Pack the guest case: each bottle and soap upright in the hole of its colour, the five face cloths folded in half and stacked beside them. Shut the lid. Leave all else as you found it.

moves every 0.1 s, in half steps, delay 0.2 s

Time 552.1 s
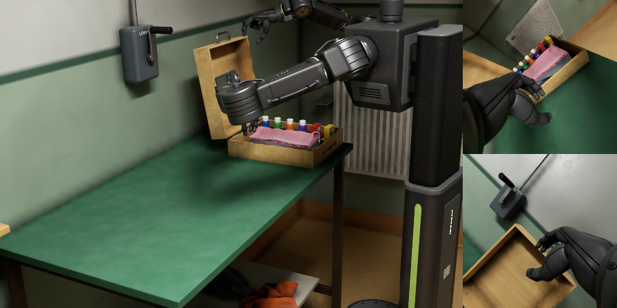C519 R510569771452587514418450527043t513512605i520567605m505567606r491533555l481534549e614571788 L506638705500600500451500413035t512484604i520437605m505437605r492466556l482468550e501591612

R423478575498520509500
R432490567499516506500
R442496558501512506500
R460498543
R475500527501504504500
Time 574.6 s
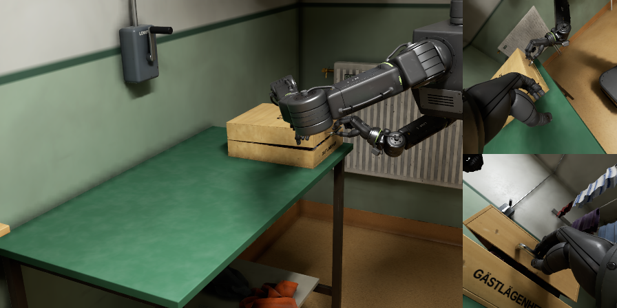C519 R583651736414532540472405515006t513530604i520548605m505549605r491534555l482533550e692629737 L546638678500600500451500413035t512484604i520437605m505437605r492466556l482468550e541591585

R504508499
R502508500
R502506500
R502506500500500502500
R504506499
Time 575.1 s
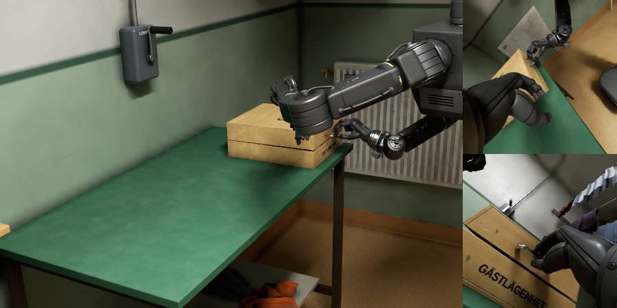C519 R583653736414531540473405515006t513530604i520548605m505549605r491534555l482533550e692629736 L546638678500600500451500413035t512484604i520437605m505437605r492466556l482468550e541591585

hold
R502504498
R502504498
R502504498t499502500
R502504500
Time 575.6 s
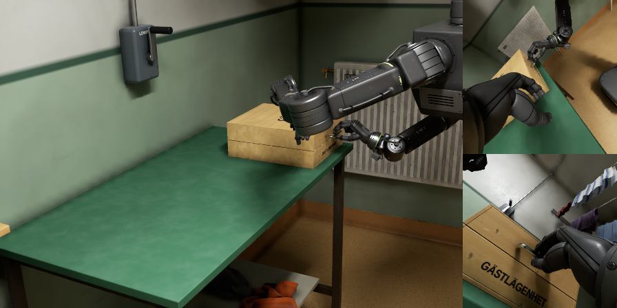C519 R583654736414531540473405515004t513532604i520549605m505549605r491534555l482533550e691630736 L546638678500600500451500413035t512484604i520437605m505437605r492466556l482468550e541591585

R502504500t499500500i500499500
Rt500498500m500499500
Ri500498500
hold
Ri500497500
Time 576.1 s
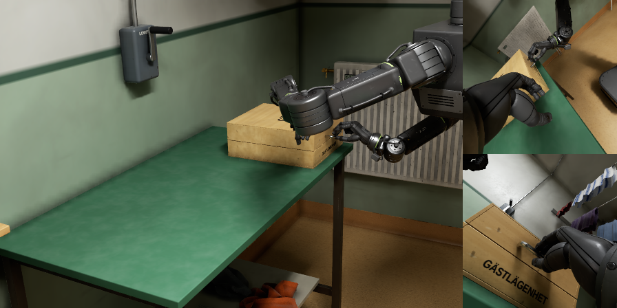C519 R583655736414531540473405515006t512531604i521550606m505548606r491534555l482533550e691630736 L546638678500600500451500413035t512484604i520437605m505437605r492466556l482468550e541591585

hold
Ri499497499
Rt500498500i499498499m500502500 Li500499500
Rt500497500i499499498
L504498497t500502500i500498500m500499500
Rt500495500i499503499m500504500 L505498493
Rt500498500i500502499m500502499 L506498491t500502500i500498500m500498500
R502496500t500493501i500508500m500507500 L507498486t500502500i500498500m500498500
R502494500t501498500i500503500m500502500 L507496484i500498500m500498500
